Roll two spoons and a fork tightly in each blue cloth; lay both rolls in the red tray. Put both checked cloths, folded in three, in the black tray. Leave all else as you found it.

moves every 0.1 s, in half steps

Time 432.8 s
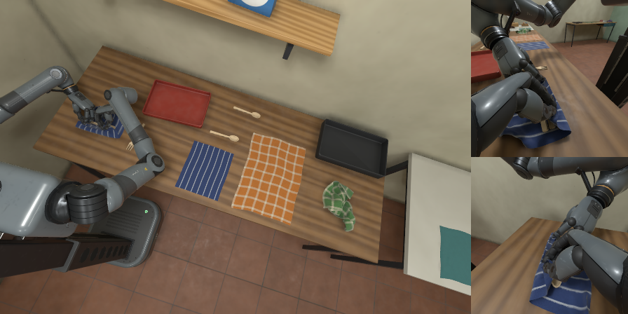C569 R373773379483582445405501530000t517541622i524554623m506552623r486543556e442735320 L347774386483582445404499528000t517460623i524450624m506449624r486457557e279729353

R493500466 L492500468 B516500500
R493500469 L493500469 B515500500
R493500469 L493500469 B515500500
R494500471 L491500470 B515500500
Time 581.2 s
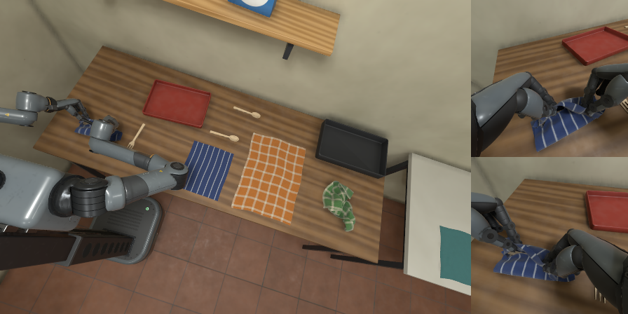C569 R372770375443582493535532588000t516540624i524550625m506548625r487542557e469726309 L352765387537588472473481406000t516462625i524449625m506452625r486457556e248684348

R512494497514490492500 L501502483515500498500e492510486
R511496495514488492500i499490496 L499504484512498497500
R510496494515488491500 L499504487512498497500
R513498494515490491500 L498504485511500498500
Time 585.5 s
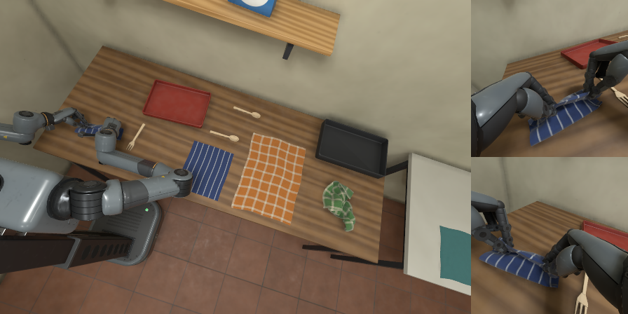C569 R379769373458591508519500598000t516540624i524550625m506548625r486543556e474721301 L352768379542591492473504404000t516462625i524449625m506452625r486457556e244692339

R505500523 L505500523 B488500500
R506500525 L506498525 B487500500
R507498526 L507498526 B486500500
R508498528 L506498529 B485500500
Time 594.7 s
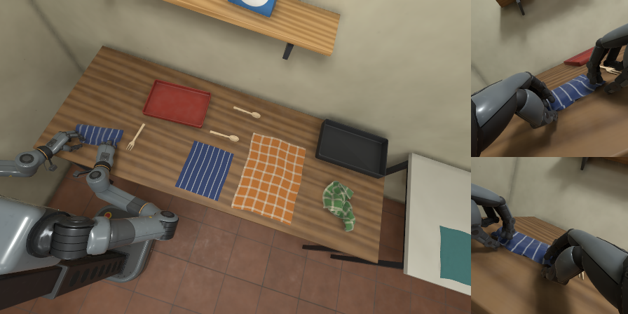C569 R376780351474588541518463591017t517530624i525563625m506563624r487540567e462735264 L345780360537588530474541412016t517470623i525437624m506437624r487459567e240714307

R499502487479502497500 L483502499482498509500
R497502480482502497500 L483502492484498508500
R495502477483500499500 L484500486485498507500
R494500478483500499500 L485500483487500506500
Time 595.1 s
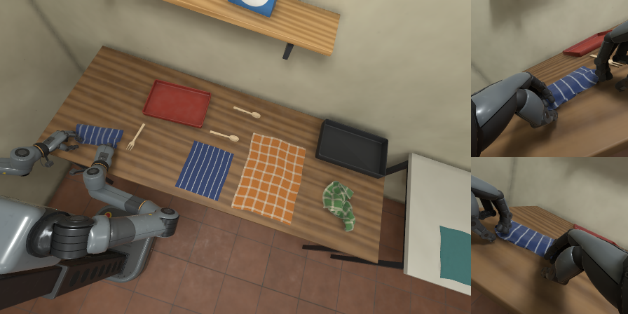C569 R376780347476593528518476595016t517530624i525563625m506563624r487540567e462734266 L341780359531593519474528408016t517469623i525437624m506437624r487459567e239708308

R493492485486498500500 L487502482487500506500
R490484492489494497500 L488500484487500506500
R491480501491494496500 L491490489489500505500
R493478507492494498500 L494482494489500502500
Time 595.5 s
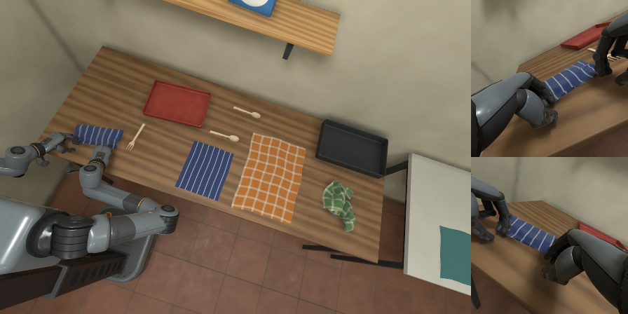C569 R374778344476595519516484598016t517530624i525563625m506563624r487540567e462733269 L338780355528595511473519406016t517469623i525437624m506437624r487459567e237703309

R492480514494494499500 L500478500491500501500
R492482517496494500500 L501478506492502503500
R491484520496496500500 L505478511494504501500
R491486520497496499500 L506480513494504501500
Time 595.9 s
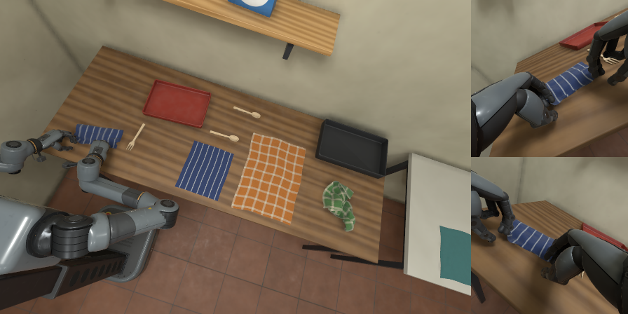C569 R372774348476596513511489599016t517530624i525563625m506563624r487540567e462731274 L338775356527596504472512405016t517469623i525437624m506437624r487459567e237698310

R491486520496496498500 L507482515494504501500
R493484519494496499500 L505482516497504502500
R494486518496496500500e500486526 L504484514497504502500
R495488515 L505486511
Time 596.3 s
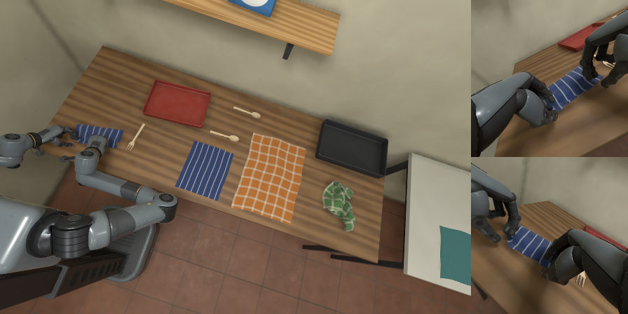C569 R371771352476597510508492599016t517530624i525563625m506563624r487540567e461729279 L339771359526597500469508405016t517469623i525437624m506437624r487459567e238695313

R495492510497498499500 L504490507498502501500
R497494507 L503494505498502501500
R499498503
hold
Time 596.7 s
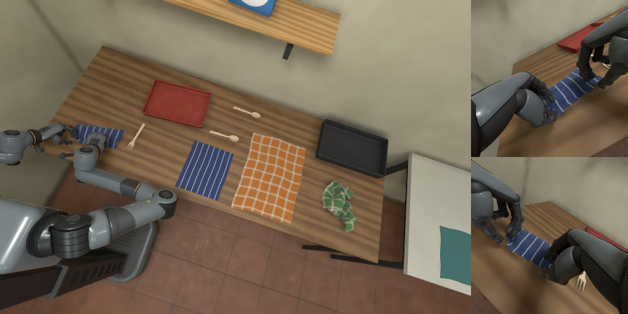C569 R370770353476597508507493600016t517530624i525563625m506563624r487540567e460729282 L340770361525597499468507406016t517469623i525437624m506437624r487459567e238694314

hold
R499500503t500497500i500503500m500503500 L501500502t500504500i500496500m500496500
R501500506t500491500i501508500m500509500 L501500506500498500500t500510500i501491500m500490500
R503502512500498500500t500486500i501513500m500514500 L503500512t500515500i501486500m500485500
R503502517t500483500i502517500m500517500 L504502514500496500500t500518500i502483500m500483500
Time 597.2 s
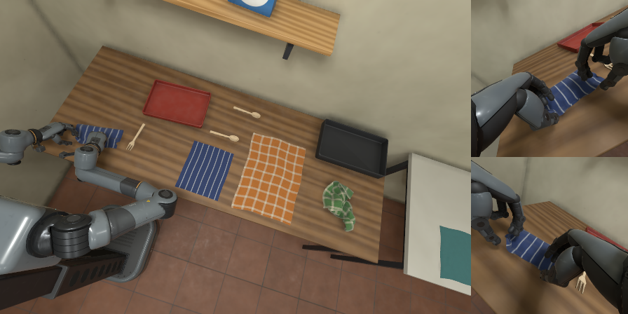C569 R370770355476597508507493600032t517523624i526571625m506571624r487540567e460728282 L340770362525597499468507405033t517478623i526428624m506428624r487459567e239695315

R504502518t500482500i502518500m500518500 L507502515t500518500i502482500m500483500
R503500517t500482500i502518500m500518500 L507502515498496501500t500518500i502482500m500482500
R503500517499498498500t500486500i501513500m500513500 L506502513t500513500
R502502518 L504502514501498502500m500493500
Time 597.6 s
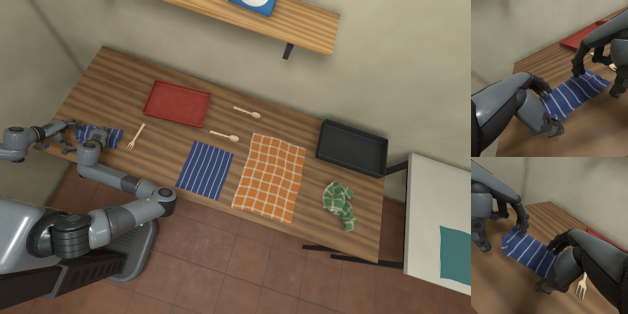C569 R371770358477597507506494600074t517502624i528593625m506592624r487540567e460728284 L342770365525597499471506405075t517499624i528407624m506407625r487459567e240697317

R502502518 L505502516501496502500
R503502517 L505502516e508500514
R503502517 L506500513500496500500e507500512
R504502518501498497500 L506500513
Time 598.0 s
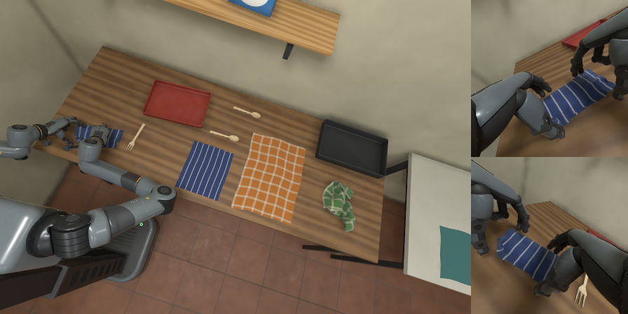C569 R372771362477597507505494600080t517498624i528595625m506595624r487540567e459727286 L343771368524597500473506404080t516502623i528405624m506405624r487459567e242698319

R503502517 L504502514499496503500
R503500517 L505502516
R503502517 L507502515500498500500
R503500517500498500500 L506502513500496500500
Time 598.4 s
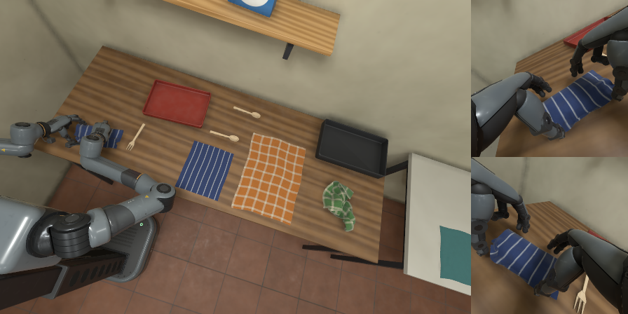C569 R373771366478597507504494600080t517498624i528595625m506595624r487540567e458726288 L344771371523597500475506403080t516502623i528405624m506405624r487459567e244699321

R503500517 L504502514
R503502517 L505502516501496502500
R503502517 L507502515
R504502518499498498500e498490513 L506504513500496500500
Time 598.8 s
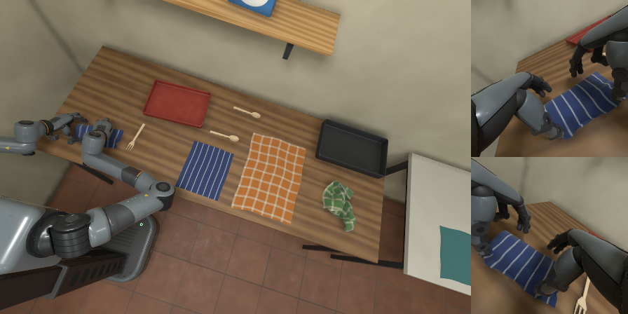C569 R373772370478597507503494600080t517498624i528595625m506595624r487540567e458726289 L345772374522597501478506403080t516502623i528405624m506405624r487459567e246701323

R503502517e500490514 L504504514498496501500
R503504517e497494511 L506506513498496501500
R503508517 L505508511501496502500
R504508514500498500500 L504510510
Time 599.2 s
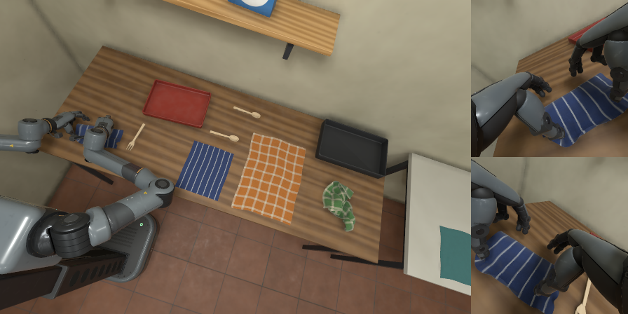C569 R374773374479598506502495600080t517498624i528595625m506595624r487540567e457724292 L346773377522598501481505402080t516502623i528405624m506405624r487459567e248703325

R502510511 L503512508
R502512511 L501514506
R501516509 L502516503
R500518504 L501516502
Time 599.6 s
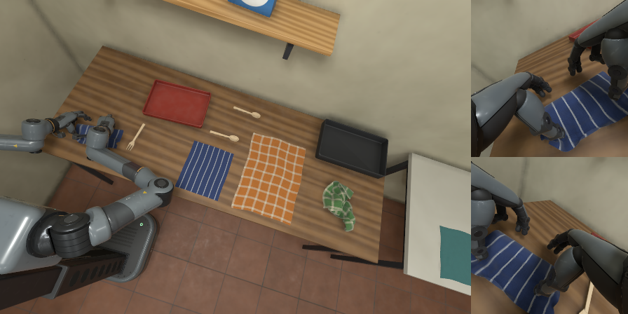C569 R375775376479598506502495600080t517498624i528595625m506595624r487540567e456725292 L346776379521598501481505402080t516502623i528405624m506405624r487459567e249705326

R500518500 L500516500
R500516500 L500514500
R500516500 L500514500
R500518500 L500514500
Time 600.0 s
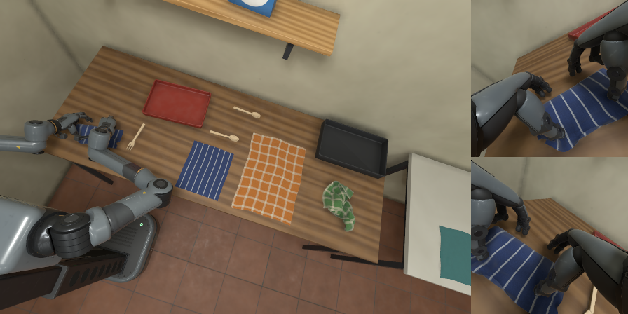C569 R375779376479598506502495600080t517498624i528595625m506595624r487540567e455727292 L347779379521598501481505402080t516502623i528405624m506405624r487459567e249707325

R502516499 L500514500
R502514499 L500512500
R500510500 L500508500
R498506501t500501500 L500506500
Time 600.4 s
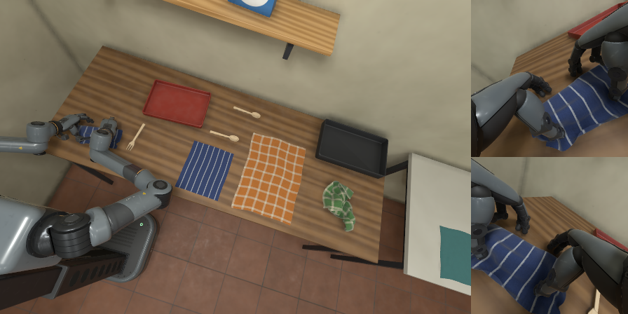C569 R375782376479598505502495600081t517498624i528595625m506595624r487540567e455728291 L347782379521598501481505402080t516502623i528405624m506405624r487459567e250709325

hold
R500502500
hold
hold
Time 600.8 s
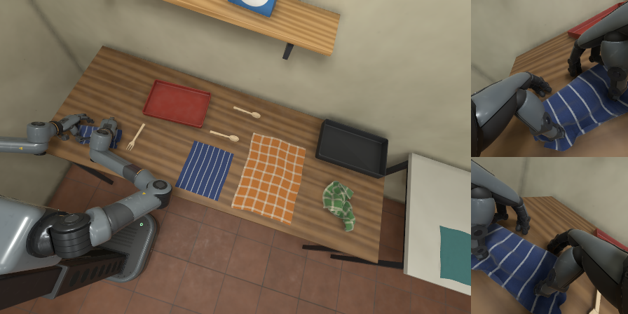C569 R375782376479598505501495600080t517498624i528595625m506595624r487540567e454728291 L347782379521598501481505402080t517502623i528405624m506405624r487459567e250709325

Rt500501500
R500502500t500506500i500495500m500494500 L499500498t500494500i499507500m500506500
R501504497499502498500t500511500i499489500m500488500 L498500497497498499500t500488500i499513500m500511500
R501504494t500512500i499489500m500488500 L500502496t500487500i499513500m500512500
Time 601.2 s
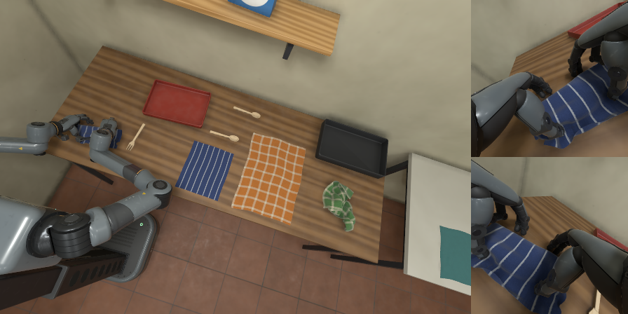C569 R375782376479598505502495600077t517499623i528592625m506592624r487540567e454728291 L346782379521598501481505402074t517499623i528409624m506408625r487459567e250709325

R501504497498502501500t500513500i499489500m500488500 L500502496498498501500t500488500i499513500m500512500
R502506496498502501500t500512500i499489500m500488500 L498504497t500489500i499513500m500512500
R502506496t500512500i499488500m500488500 L498504497498498501500t500490500i499512500m500512500
R501506494500502500500t500511500i499489500m500490500 L497504495t500490500i500505500m500511500
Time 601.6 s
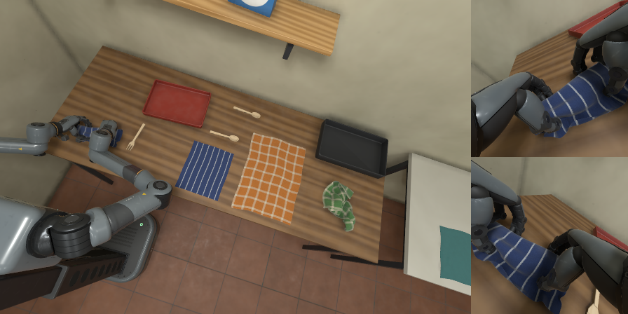C569 R375782375479598504503497600047t517512624i526576625m506575624r487540567e455728291 L346782378521598500483504402042t517484624i526427625m506424625r487459567e250709325

R501506494t500511500i499494500m500495500 L499504494t501500500m500501500
R501506494t500511500i500496500m500496500 L499506494t501495499i500503499m500503499r500500498
R501506494t500501500m500499500 L499506494499498498500t501491498i499506499m500506498r500500497e497496499
R501508494500502500500t500505499i499494499m500496499r500500498 L499504494t500489498i499507499
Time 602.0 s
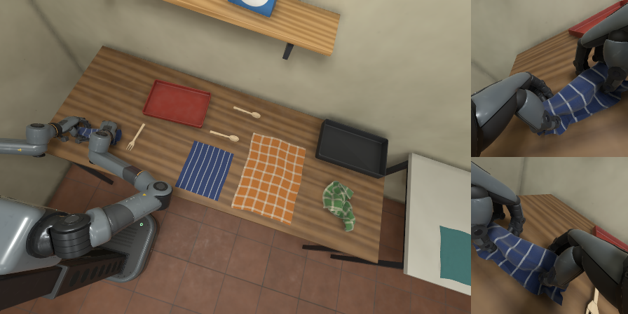C569 R375782373479598504504497600034t517519624i526570625m506569624r487540567e455728290 L346783376521598500483504401037t517481623i526429624m506428624r487459565e249709325

R501508494t500509498i499491498m500493498r500500497 L499504494r500500497
R500506493t500510498 L499504494498498501500m500504499r500500497
R500506493i500494499m500495499r500500497 L500504496t500494500i500504500m500503500
R501506497500502500500t500507499m500496500r500500497 L500502496i500504500m500503500r500500497
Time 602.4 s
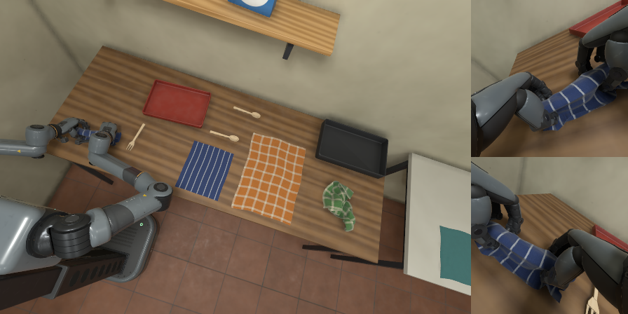C569 R375783372479598504504497600022t517525622i525563624m506563623r487540564e455729289 L345783375521598500484503401024t517474622i525433624m506433623r487459562e249709324

Rt500506499i500496500 Lt501495499i500505499m500504500
Rr500500497 Lt501495499r500500497
R501504497t500502500m500498500 Lt500497500i500503500r500499498
Rt500500501m500498501r500501497 Lm500502500
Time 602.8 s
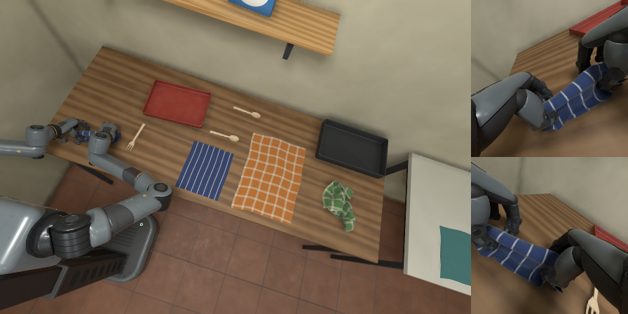C569 R375783372479598505505496600016t517529622i525560624m506562623r487540560e455729289 L345783375521598500484503401022t517473623i525436624m506435623r487459559e249709324

Rt500498501i500499500r500501499 Lt500497500
Rr500501501 Lt501498500i500502500r500500501
Rr500500503 Lm500502500r500500502
Lt500499500r500500503
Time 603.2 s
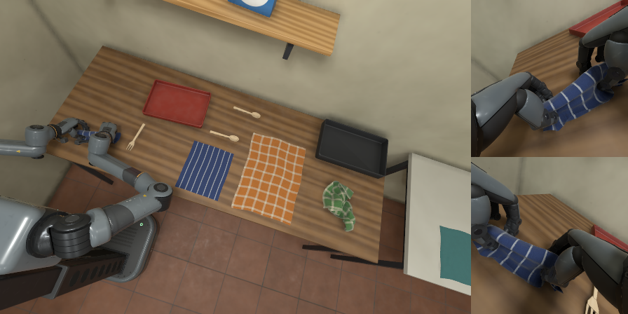C569 R375782372479598505505496600017t517527623i525560624m506561624r487541560e455729289 L345783375521598500484503401022t517474623i525436625m506435624r487459559e249709324

Rr500499503 Lt500499500
Rt500499500 Lr500501503
Rr500500502 Lm500501500
Rr500500502 Lt500499500r500501502
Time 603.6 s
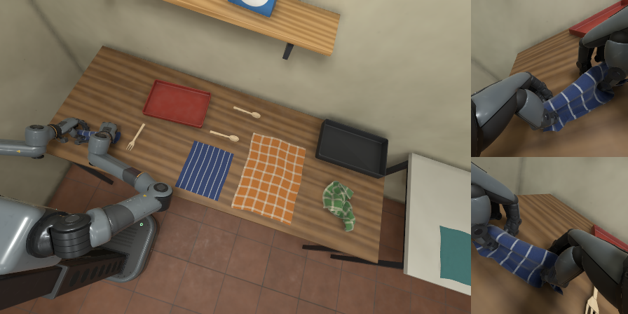C569 R375782372479598505505496600018t517526623i525559624m506561624r487540563e455729289 L345783375521598500484503401022t517474623i525437625m506435624r487459562e249709324

Lr500500502
hold
Rt500503500i500498500m500497500 Lt501496499i500503500m500503500
Rt500504500r500500498 Lt501495499r500500498
R502504499i500498500r500500497 L500502500i500503499r500500497
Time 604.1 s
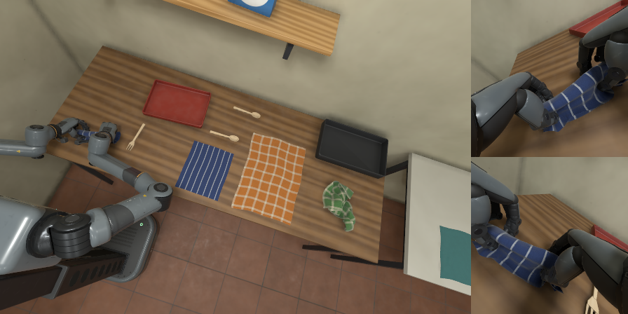C569 R375782372479598505505496600016t517527623i525559624m506560624r487540564e455729289 L345782375521598500484503401021t517474623i525437625m506436624r487459564e249709324

Rt500504500i500497500m500497500 Lt501494499i500503499m500503499
Rt500504499r500501498 Li500503499r500499498
R501504497i500497499m500496499r500501498 Lm500503499r500499498
Ri500497499
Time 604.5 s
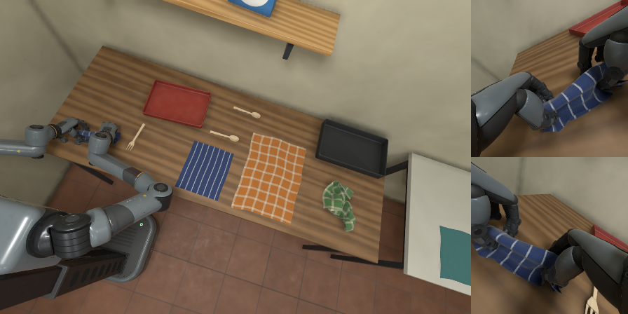C569 R375782372479598505505496600014t517528623i524558625m506559624r487541561e455729289 L345782375521598500484503401021t516474623i525438624m506436624r487459561e249708324

Rt500502500m500497500
R500504500r500500501
hold
Rt500502500r500499502
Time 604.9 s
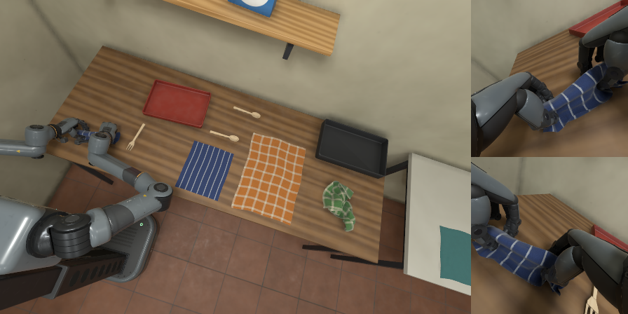C569 R375782372479598505505496600013t517528623i524557624m506558624r487541561e455729289 L345782375521598500484503401020t516474623i525438624m506436624r487458560e249708324

Rr500499502
Rt500502500i500499500r500499502
Rr500500502
hold
Ri500498500
Rr500500501
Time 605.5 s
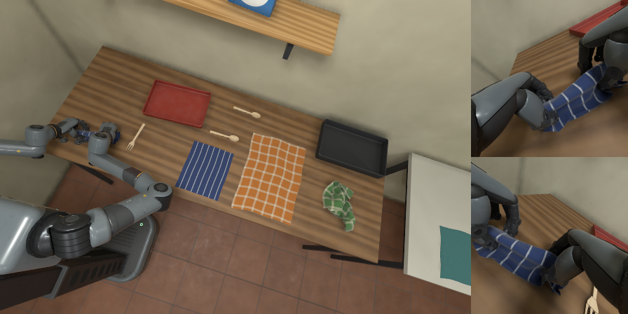C569 R375782372479598505505496600013t517528624i524557625m506558625r487541564e455729289 L345782375521598500484503401020t516474623i525438624m506436624r487458560e249708324

L500502500
R501498497500500500500r500500501 L500498500503500501500
R501492497502500499500m500498500e506494501 L500490500
R500484500504500500500r500500501e506492501 L500482500504498500500
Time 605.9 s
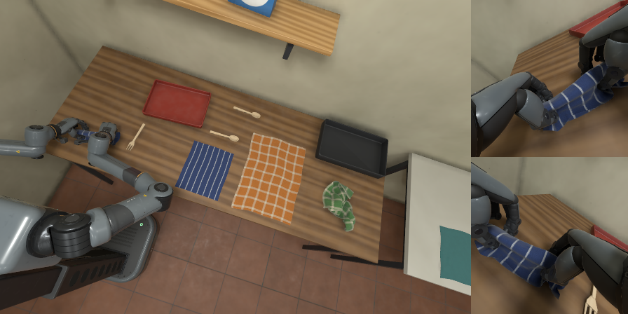C569 R375782372479598505505496600013t517528624i524557625m506558625r487541565e456729289 L345782375521598501484504401018t517473623i525439624m506436624r487458560e249708324

R500476500506500499500e506494499 L500476500506498499500t500498500
R499472498509500499500i500498500e506494499 L499474498509500499500r500500501
R499472498509500499500e508496497 L499472498509500499500t500499500
R499472498507500500500 L499472498506500499500i500501500m500502500
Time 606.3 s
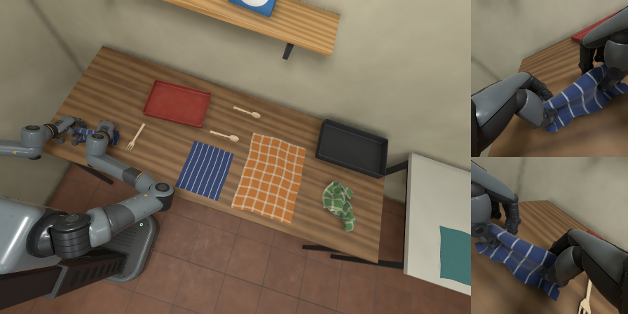C569 R375776372480597511505490599013t517528624i524557625m506557625r487541565e457727289 L345776375522597507485510402015t517470623i525440624m506438624r487458560e247707323

R502474499506500499500i500497499m500498499 L499474498506500499500
R502474499506500499500t500503499 L500474500507500500500
R499474498507500500500 L501474497507500500500t500498500i500501500
R499474498507500500500m500499500 L501474497507500500500
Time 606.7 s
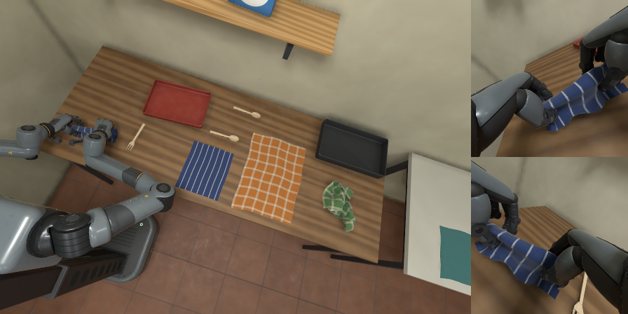C569 R375771372481597515505486599012t517527624i524556625m506556624r487541566e458727288 L345771375522597511485514402014t517470623i525440624m506439624r487458561e246705322

R501474497506500499500 L499474498506500499500i500501500m500501500
R500476500506500499500t500502500 L500476500506500499500t500498500i500502500m500502500
R500480500 L500482500504500500500
R500486500504500500500 L500486500504500500500t500497500
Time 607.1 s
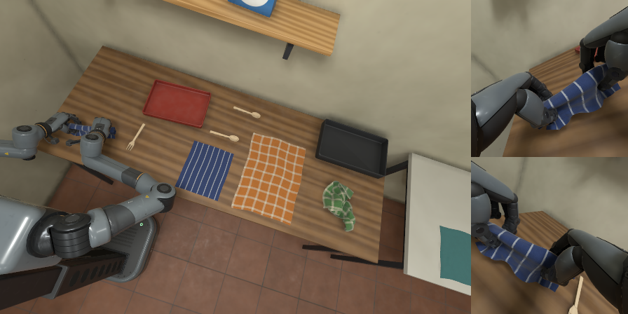C569 R375766372481596520505481598010t517529623i524555625m506555624r487541566e459726288 L345766375523596515485519403012t517470623i525441624m506440624r487458561e245703321

R500490500 L500490500r500501501
Lt500498500
L500498500m500502500r500501502
hold
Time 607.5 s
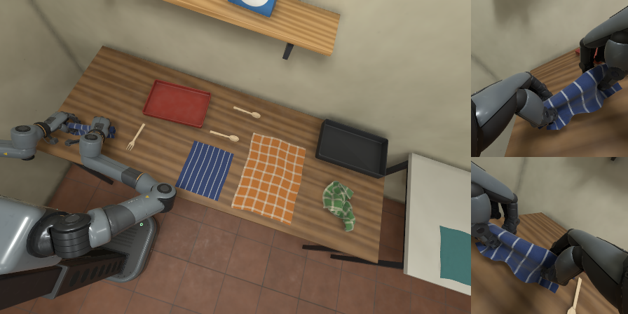C569 R375764372481596521505480598010t517529624i524555625m506555624r487541566e459726288 L345764375523596517485520403012t517470624i525442624m506441624r487459562e245703321

Lr500500502
Li500502500r500500502
hold
B501500498
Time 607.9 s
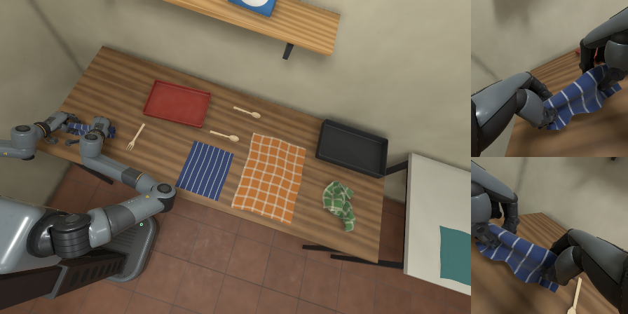C569 R375764372481596521505480598010t517529624i524555625m506555624r487541566e459726288 L345764375523596517485520403012t517470624i524442625m506441625r487459564e245703321

Lr500500501 B503500496
B505500493
B507500491
B508500490
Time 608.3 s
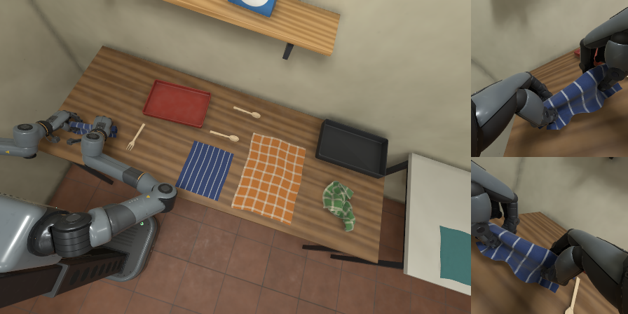C569 R377764373482596521506480598010t517529624i524555625m506555624r487541566e460726288 L347764376523596517484521403012t517470624i524442625m506441625r487460565e246703325

B508500489
B509500488
B510500488
B510500487
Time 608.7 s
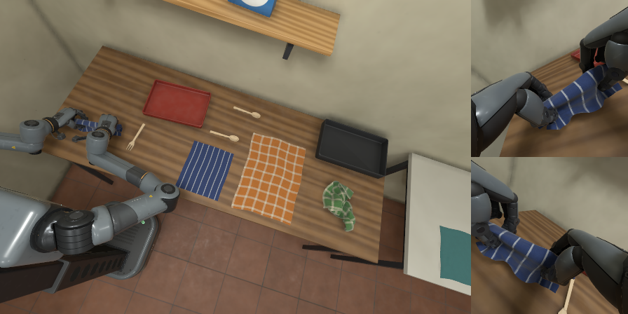C569 R383764376482596522510480597010t517529624i524555625m506555624r487541566e462726288 L353764380524596516480521404012t517470624i524442625m506441625r487459565e250703332

B510500487
B510500487
B510500488
B509500489
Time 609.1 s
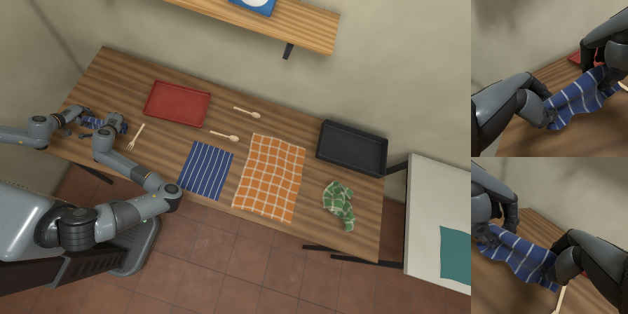C569 R389764379483596523514480597010t517529624i524555625m506555624r487541566e465726288 L360764384524596515477520405012t517470624i524442625m506441625r487459565e254703340

B509500489
B508500491
B506500492
B504500495
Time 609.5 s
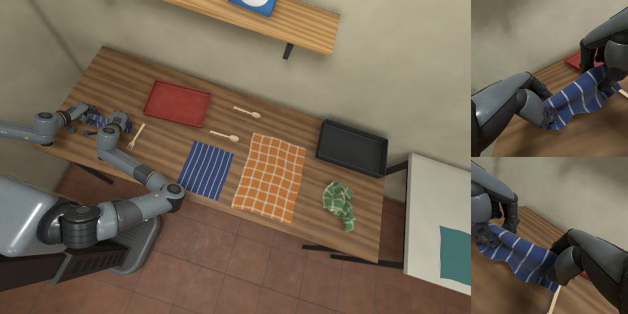C569 R393764381484596523517480597010t517529624i524555625m506555624r487541566e467726287 L364764388525596514474520406012t517470624i524442625m506441625r487459565e258703346

B503500496
hold
hold
B502500498
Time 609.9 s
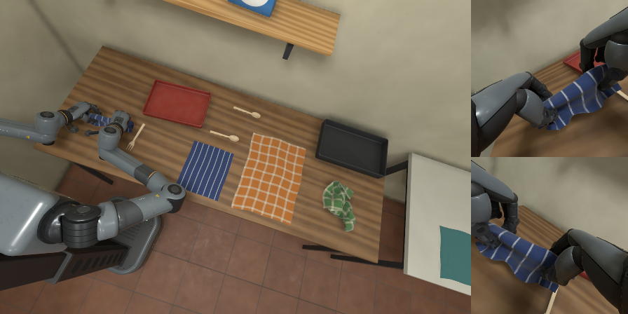C569 R395764382484596523517480596010t517529624i524555625m506555624r487541566e467726287 L366764388525596514473520406012t517470624i524442625m506441625r487459565e259703348

B504500496
B505500494
B506500492
B507500490
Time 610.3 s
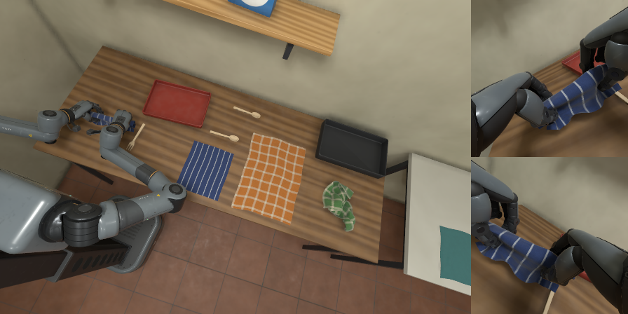C569 R397764383484596523518480596010t517529624i524555625m506555624r487541566e468726287 L368764389525596513472520406012t517470624i524442625m506441625r487459565e261703351

B509500489
B509500488
B510500487
B510500487
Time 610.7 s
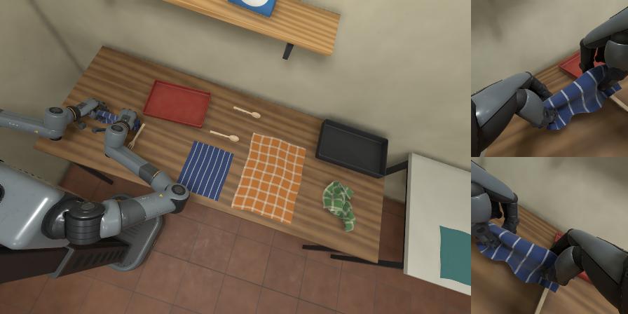C569 R403764385485596524522480595010t517529624i524555625m506555624r487541566e471726287 L374764393526596512469520407012t517470624i524442625m506441625r487459565e266703358

B511500487
B510500487
B510500487
B509500489
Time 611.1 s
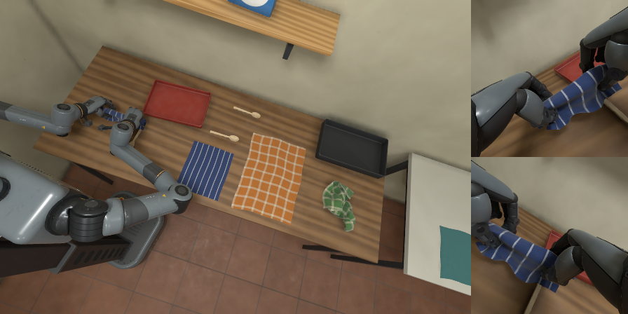C569 R409764387486596524526480594010t517529624i524555625m506555624r487541566e473726287 L381764396526596511465520409012t517470624i524442625m506441625r487459565e271703365

B508500490
B507500492
B506500493
B504500495
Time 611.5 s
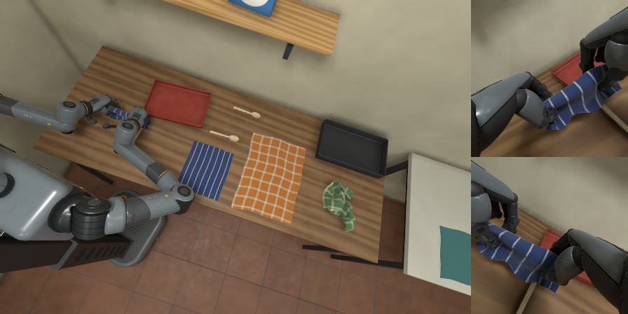C569 R414764388487596525528480594010t517529624i524555625m506555624r487541566e475726286 L386764398526596511463520410012t517470624i524442625m506441625r487459565e275703370

B502500497
hold
B501500499
B503500497
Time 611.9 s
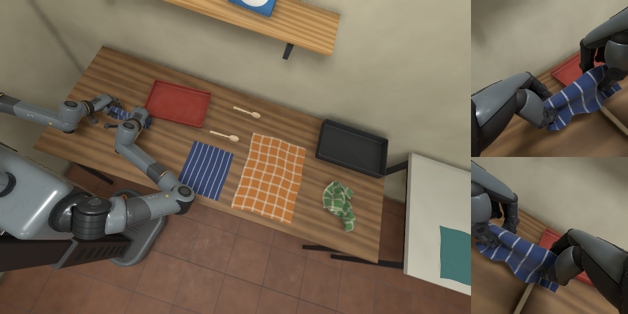C569 R415764388487596525529480594010t517529624i524555625m506555624r487541566e476726286 L387764398526596511462520410012t517470624i524442625m506441625r487459565e276703371

B505500495
B506500492
B507500490
B508500488
